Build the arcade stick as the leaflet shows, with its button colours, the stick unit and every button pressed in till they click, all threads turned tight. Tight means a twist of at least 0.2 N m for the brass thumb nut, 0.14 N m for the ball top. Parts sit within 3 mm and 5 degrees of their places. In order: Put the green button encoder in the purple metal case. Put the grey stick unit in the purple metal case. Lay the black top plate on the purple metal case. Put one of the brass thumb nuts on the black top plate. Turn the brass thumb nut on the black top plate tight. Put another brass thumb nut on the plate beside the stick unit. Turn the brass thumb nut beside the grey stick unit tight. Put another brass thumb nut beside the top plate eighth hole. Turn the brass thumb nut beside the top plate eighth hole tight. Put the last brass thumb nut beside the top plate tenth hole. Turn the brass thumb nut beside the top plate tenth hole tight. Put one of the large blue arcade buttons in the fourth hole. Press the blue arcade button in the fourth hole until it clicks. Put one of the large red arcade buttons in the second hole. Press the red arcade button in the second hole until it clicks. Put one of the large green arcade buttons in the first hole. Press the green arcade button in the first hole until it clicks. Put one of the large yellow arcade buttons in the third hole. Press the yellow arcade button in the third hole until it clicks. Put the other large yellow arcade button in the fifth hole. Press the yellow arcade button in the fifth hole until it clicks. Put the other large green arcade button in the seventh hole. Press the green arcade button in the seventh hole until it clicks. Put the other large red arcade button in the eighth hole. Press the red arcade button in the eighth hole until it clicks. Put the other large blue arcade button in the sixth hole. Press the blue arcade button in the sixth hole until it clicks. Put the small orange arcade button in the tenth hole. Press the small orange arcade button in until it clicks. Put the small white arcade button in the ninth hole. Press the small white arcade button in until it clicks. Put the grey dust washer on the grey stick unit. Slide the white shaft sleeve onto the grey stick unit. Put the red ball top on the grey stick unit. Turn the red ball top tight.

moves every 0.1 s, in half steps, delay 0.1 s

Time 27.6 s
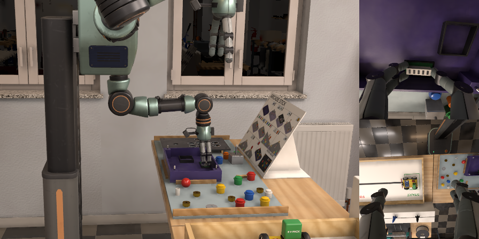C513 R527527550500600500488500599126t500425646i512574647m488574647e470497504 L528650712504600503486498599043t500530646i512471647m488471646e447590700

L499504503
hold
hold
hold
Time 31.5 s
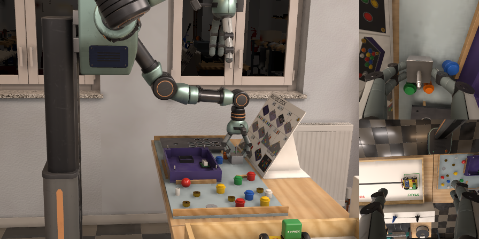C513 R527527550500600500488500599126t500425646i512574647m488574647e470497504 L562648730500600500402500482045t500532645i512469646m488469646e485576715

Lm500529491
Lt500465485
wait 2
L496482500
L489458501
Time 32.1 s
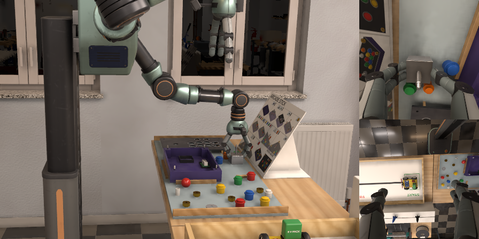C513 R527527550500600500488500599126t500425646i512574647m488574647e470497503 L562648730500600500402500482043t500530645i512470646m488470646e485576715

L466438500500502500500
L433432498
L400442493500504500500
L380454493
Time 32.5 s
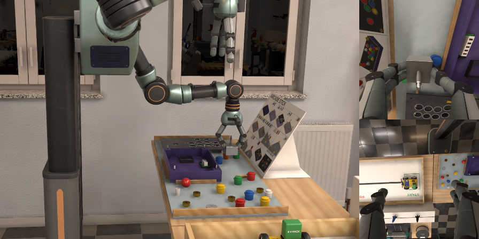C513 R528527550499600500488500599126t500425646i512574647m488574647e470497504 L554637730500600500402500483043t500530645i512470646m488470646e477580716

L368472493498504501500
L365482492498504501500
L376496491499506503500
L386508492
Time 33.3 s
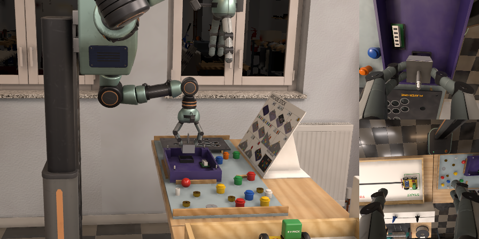C513 R527527550500600500488500599126t500425646i512574647m488574647e470496504 L511637727500600500401500488043t500530645i512470646m488470646e433586724

L496522500
hold
hold
hold
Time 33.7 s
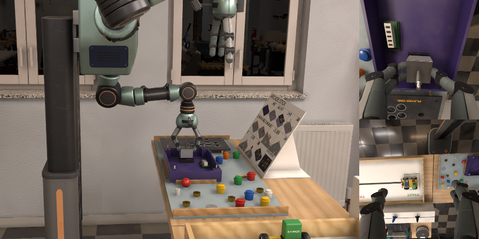C513 R528528550500600500488500599126t500425646i512574647m488574647e470496504 L510642726500600500401500488043t500530645i512470646m488470646e431586723

hold
L496498502
hold
hold
hold
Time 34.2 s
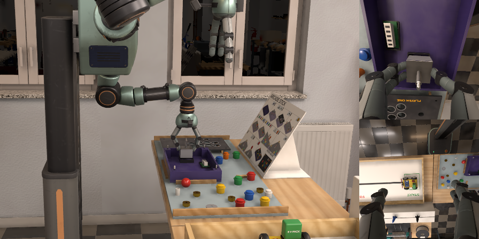C513 R527527550500600500488500599126t500425646i512574647m488574647e470496504 L510642727500600500401500488043t500530645i512470646m488470646e430586723

L500500500
L500504500
L500508500
L500510500502498499500
L498510501
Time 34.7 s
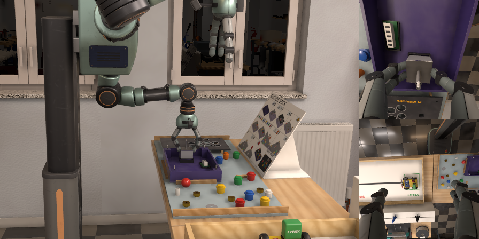C513 R527527550500600500488500599126t500425646i512574647m488574647e470496504 L510643726500600500401500488043t500530645i512470646m488470646e431586722

L498510501
L498510501
L498510501
L498510501
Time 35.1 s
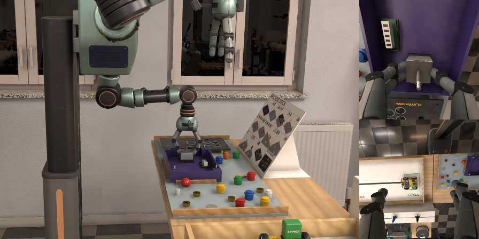C513 R527527550500600500488500599126t500425646i512574647m488574647e470496504 L510645726500600500401500487043t500530645i512470646m488470646e431586721

L498510501
L498512501
L496516502
L496520502
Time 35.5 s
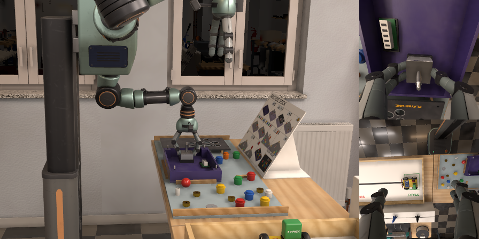C513 R527527550500600500488500599126t500425646i512574647m488574647e470496504 L510646726500600501401500487043t500530645i512470646m488470646e431586720

L496524502
L500500504500500500500
L499500503498500501500
hold
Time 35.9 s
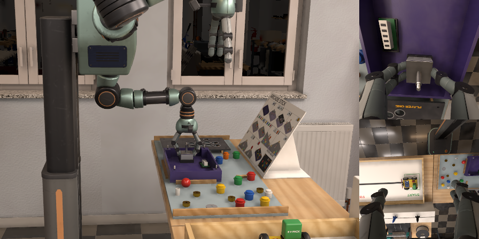C513 R527528550500600500488500599126t500425646i512574647m488574647e470497504 L510646726501600501401501487043t500530644i512470646m488470646e431586720

hold
hold
hold
L498500501t500468487i500526492m500526492
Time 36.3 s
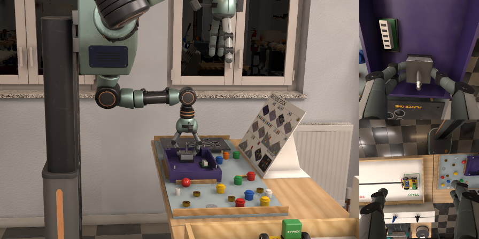C513 R527527550500600500488500599126t500425646i512574647m488574647e470496504 L510647726501600500401501487043t500530644i512470646m488470646e431586720

L498498501t500485496i500512498m500512498
Lt500501500i500500501m500500501
Lt500502500i500498500m500498500
L496498502t500502500i500497500m500497500
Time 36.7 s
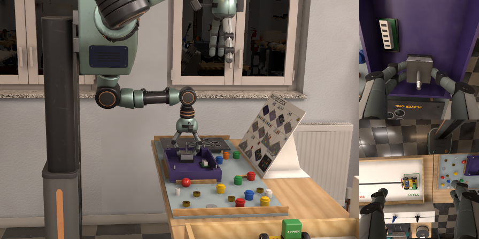C513 R528527550500600500488500599126t500425646i512574647m488574647e470496504 L510646726501600500401501487045t500532645i512469647m488469646e431586720

L496494502t500503500i500496500m500496500
L498476501t500506500i500493500m500493500
L500454500498498501500m500495500
L504432500500486500500t500504501i500496500m500496500
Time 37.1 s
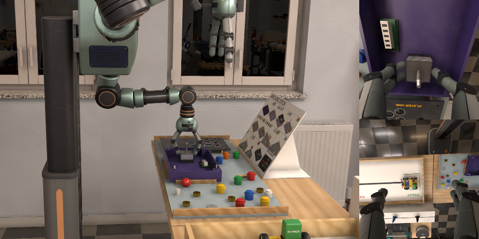C513 R527527550500600500488500599126t500425646i512574647m488574647e470496504 L510645726500600500401500487054t500535645i512465647m488465647e431586721

L511424496501468497500t500502501
L525440491504436491500
L535464485507408487500t500501500
L538486481509394488500
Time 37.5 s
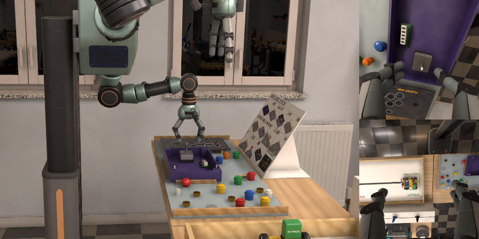C513 R527527550500600500488500599126t500425646i512574647m488574647e470496504 L513631725503600502407503464061t500540646i512461647m488461647e433586723

L541494480512390489500
L541502480516394491500
L541506480517394493500
L536524482516404496500
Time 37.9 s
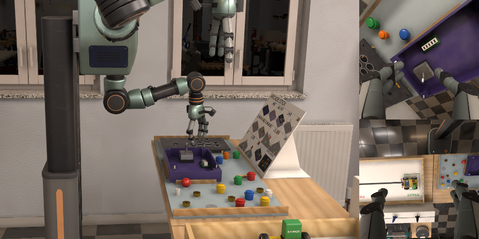C513 R527527550500600500488500599126t500425646i512574647m488574647e470496504 L522630722505599514457515411062t500540645i512461647m488461647e442590706

L532540487514418497500
L518552495509452500500
L504554500
L495546503
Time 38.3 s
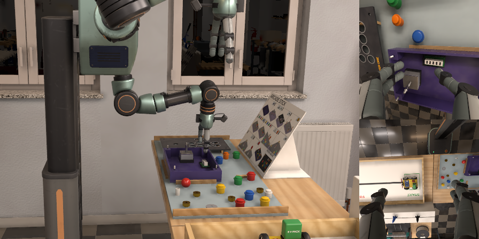C513 R528528550500600500488500599126t500425646i512574647m488574647e470496504 L528637719496597523511524403062t500540645i512461647m488461647e452589695

L495532503
L496514502
hold
hold
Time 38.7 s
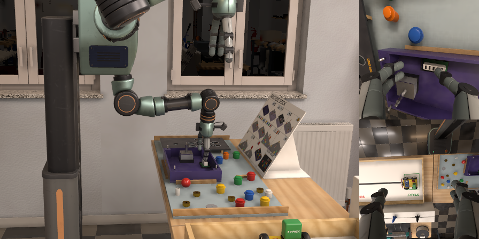C513 R527527550500600500488500599126t500425646i512574647m488574647e470497504 L528644719496597524511524404062t500540645i512461647m488461647e452589695

L498500501
hold
hold
hold
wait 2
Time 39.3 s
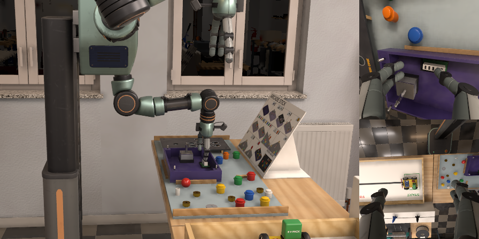C513 R528527550500600500488500599126t500425646i512574647m488574647e470497504 L528644719496597524511524404062t500540645i512461647m488461647e451589695

L499500503
hold
Lt500501501
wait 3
L497502504t500501500
L497500506
hold
hold
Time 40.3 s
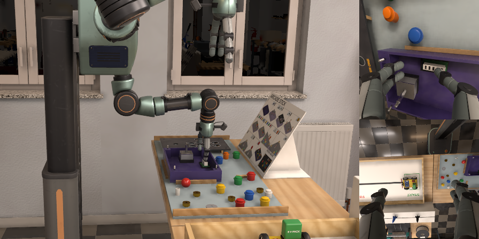C513 R527527550500600500488500599126t500425646i512574647m488574647e470496504 L528644719496597523511524403062t500540646i512461647m488461647e451589696

L497502504
L496500505
L496500505
hold
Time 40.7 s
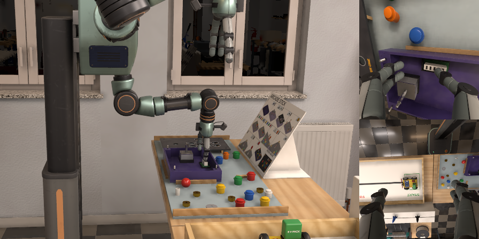C513 R527527550500600500488500599126t500425646i512574647m488574647e470496504 L528644720496597523511524403062t500541646i512461647m488461647e451589696

L497502504
hold
Lt500500499
L498500501
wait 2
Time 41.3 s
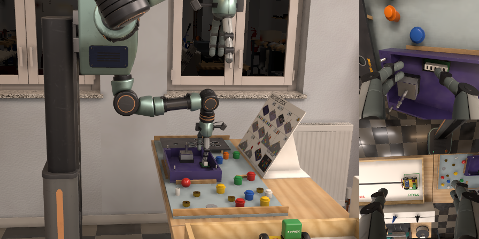C513 R528527550500600500488500599126t500425646i512574647m488574647e470496504 L528644720496597523511524404062t500540645i512461647m488461647e451589696

L500494500
L502490495t500500501
L502490483
L502494471
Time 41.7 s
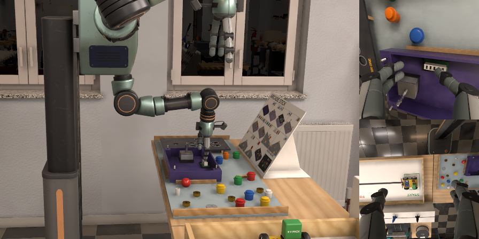C513 R528527550500600500488500599126t500425646i512574647m488574647e470497504 L528643719496597524511524404062t500541645i512461647m488461647e451589696

L503500469
L502504471
L499512482
L499518494
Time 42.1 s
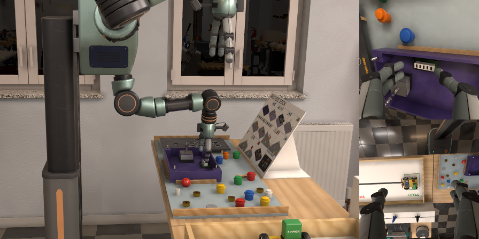C513 R528527550500600500488500599126t500425646i512574647m488574647e470497504 L529644713496597524511524404062t500540646i512461647m488461647e452588690

L498518501
L497514504
hold
hold
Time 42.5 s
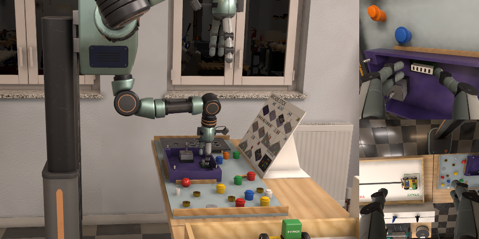C513 R528527550500600500488500599126t500425646i512574647m488574647e470496504 L529647713496597524511524404062t500540646i512461647m488461647e452588689

hold
hold
hold
L497500504
L498500505
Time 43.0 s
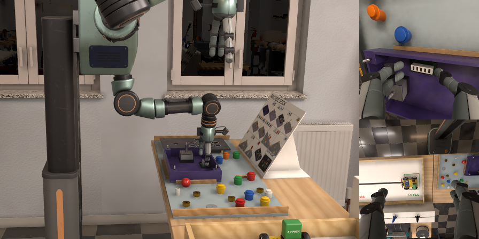C513 R528527550500600500488500599126t500425646i512574647m488574647e470497504 L529647713496597524511524404062t500540646i512461647m488461647e452588689

L497500506
L498500505
L497500506
L498500505
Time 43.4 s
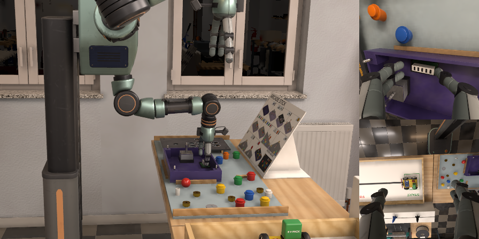C513 R528527550500600500488500599126t500425646i512574647m488574647e470496504 L529647713496597524511524404062t500540646i512461647m488461647e452589690

L497500506
L497502506
L497500506
L498500505t500498499
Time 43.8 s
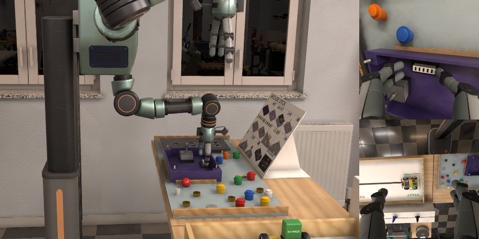C513 R528527550500600500488500599126t500425646i512574647m488574647e470496504 L529648714496597524511524404064t500542646i512461647m488461647e452589691

L498500501
L498500501t500496499
Lt500496500
hold
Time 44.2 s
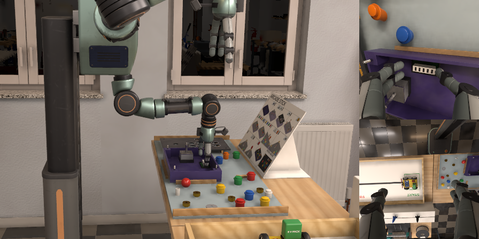C513 R527527550500600500488500599126t500425646i512574647m488574647e470496504 L529648714496597524511524404063t500541645i512461647m488461647e452589691

hold
hold
L497478499491500496500t500499500i500498500m500498500
L497454499481500495500t500508500i500489500m500489500
L495432516468500492500t500519500i500481500m500481500
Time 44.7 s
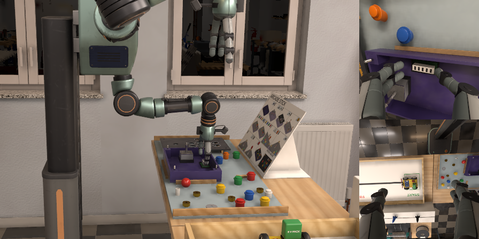C513 R528528550500600500488500599126t500425646i512574647m488574647e470496504 L529645714497598520512520403063t500540645i512460647m488460647e452589691

L491424542463500495500t500520500i500481500m500481500
L484432575473500497500
L482448604
L479476619
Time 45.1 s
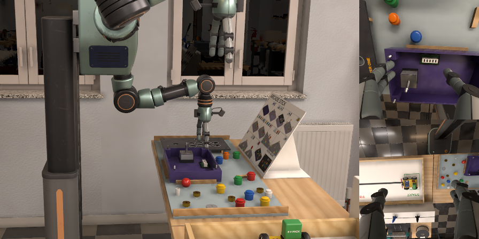C513 R527527550500600500488500599126t500425646i512574647m488574647e470496504 L527632723501600501512501401102t500560645i512441647m488441647e449589712

L478496626
L475512628
L477518627
L476522625
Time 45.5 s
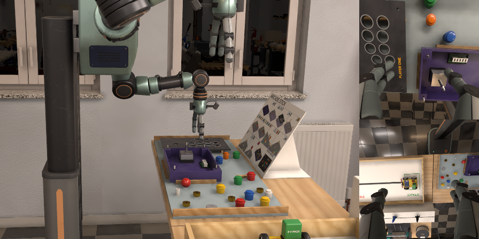C513 R528527550500600500488500599126t500425646i512574647m488574647e470497504 L523632749500600500512500401104t500561645i512440647m488440647e444579740

L477524627500500500500
L477524624
L479522619
L480520609
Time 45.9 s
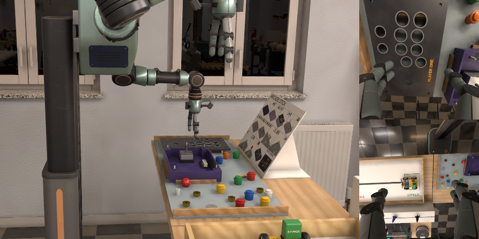C513 R527527551500600500488500599126t500425646i512574647m488574647e470497503 L518637774500600500512500401104t500561645i512440647m488440647e442568754

L482516592
L484512570
L489508550
L493504529
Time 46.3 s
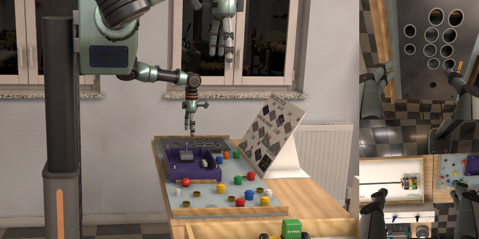C513 R528527551500600500488500599126t500425646i512574647m488574647e470497503 L515640792500600500512499401104t500561645i512440647m488440647e445564759

hold
hold
hold
hold
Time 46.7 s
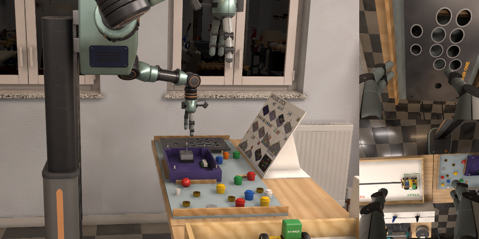C513 R528527551500600500488500599126t500425646i512574647m488574647e470497504 L515641795500600500512500401104t500561645i512440647m488440647e446563760

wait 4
L499498498
hold
hold
hold
L498518496t500490500i500508500m500508500
L500538496500498500500t500487500i500511500m500511500
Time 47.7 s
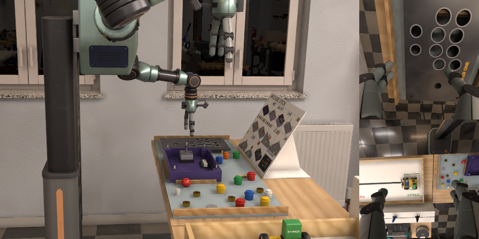C513 R527527551500600500488500599126t500425646i512574647m488574647e470497504 L515641794500600500512500401104t500561645i512440647m488440647e446563760

L500550496t500488500i500511500m500512500
L499548498i500511500m500512500
L497534499t500497500i500510500m500505500
L498518501t500497500i500505500m500505500
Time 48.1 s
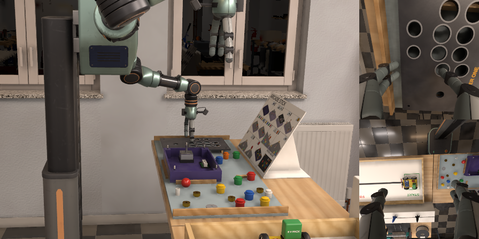C513 R528527551500600500488500599126t500425646i512574647m488574647e470497504 L515650794500600500513500401079t500549645i512452647m488452647e450567756

Lt500500501i500503500m500504500
Lt500484500i500514499m500515499
Lt500469495i500525496m500525496
Lt500464492i500528495m500528495
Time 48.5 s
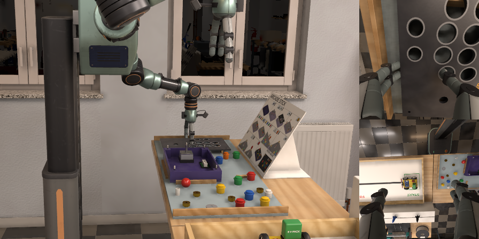C513 R527527550500600500488500599126t500425646i512574647m488574647e470497504 L515652794500600500513500401075t500548646i512456647m488456647e451568755

Lt500461490i500532493m500532493
Lt500461490
hold
L497498499
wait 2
L497476499t500463491
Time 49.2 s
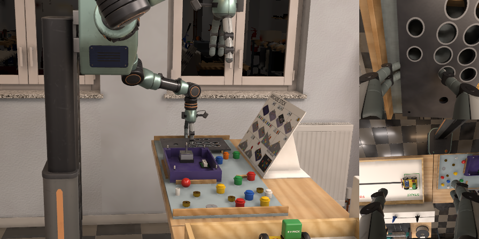C513 R528527551500600500488500599126t500425646i512574647m488574647e470497504 L515652794500600500513500401072t500546646i512457646m488457646e451568755

L497450499
L501420497500502500500
L500406488498508501500
L503418452498526501500
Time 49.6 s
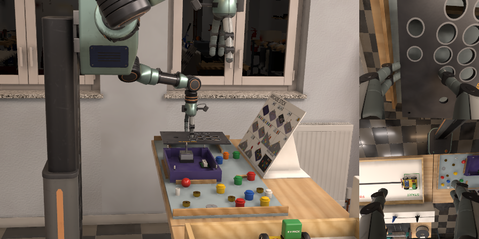C513 R528527551500600500488500599126t500425646i512574647m488574647e470497504 L516642793500600501512501401072t500546646i512457646m488457646e447565758

L508446416498546501500
L512474389497560499500
L513488383497562499500i500531494m500531494
L512494381498564501500
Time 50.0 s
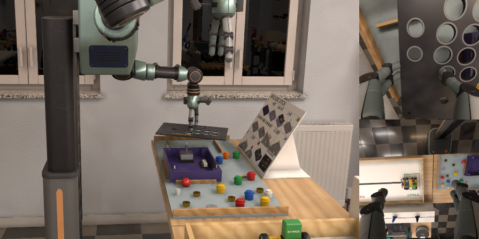C513 R527527551500600500488500599126t500425646i512574647m488574647e470497504 L517632777500600501479501402072t500547646i512457647m488457646e441563760

L514494380498566501500
L512494381498566501500
L513496383497564499500
L512496381496564500500
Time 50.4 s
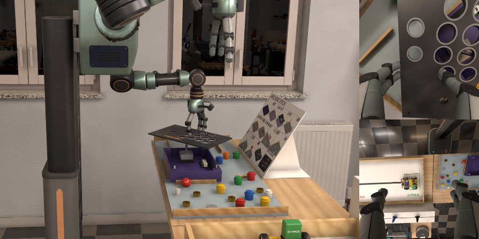C513 R528527551500600500488500599126t500425646i512574647m488574647e470496504 L520632753500600501438501422072t500546646i512457647m488457646e441574748

L512494381498564501500
L512494386498562501500
L512494393498560501500
L510496406498554501500
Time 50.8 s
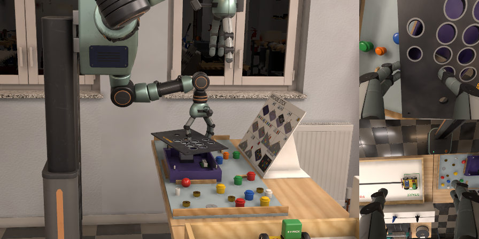C513 R528527550500600500488500599126t500425646i512574647m488574647e470496504 L523631729500600500410500456072t500546646i512457647m488457646e444585726

L508496423499544503500
L504496441499532503500
L504496457498524501500
L500498479498514501500
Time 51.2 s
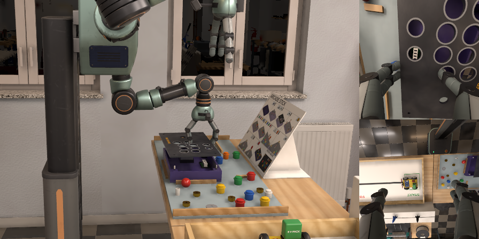C513 R528527550500600500488500599126t500425646i512574647m488574647e470496504 L525631714500600500401500484072t500546646i512457647m488457646e448589706

L499498494
hold
hold
hold
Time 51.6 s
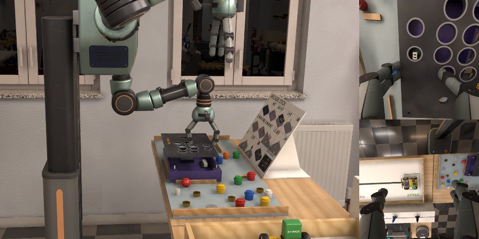C513 R528527550500600500488500599126t500425646i512574647m488574647e470497504 L525631712500600500401499488072t500546646i512457647m488457646e448590702

hold
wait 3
L497498504
hold
hold
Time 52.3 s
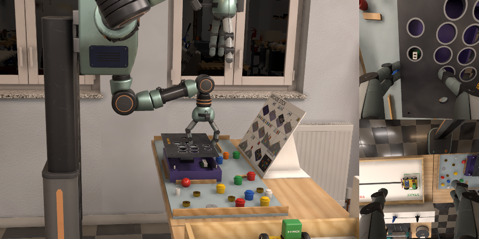C513 R528527550500600500488500599126t500425646i512574647m488574647e470497504 L525631712500600500401500488072t500546646i512457647m488457646e448590703

L496496502
hold
L497498499
L508502493
L517506489497498499500
L515508490
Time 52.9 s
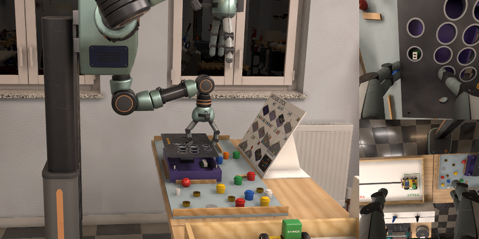C513 R528527550500600500488500599126t500425646i512574647m488574647e470497504 L526632712500600499401499488072t500546646i512457647m488457646e449590702

L504512495
L498516501
L496522502
L496522502
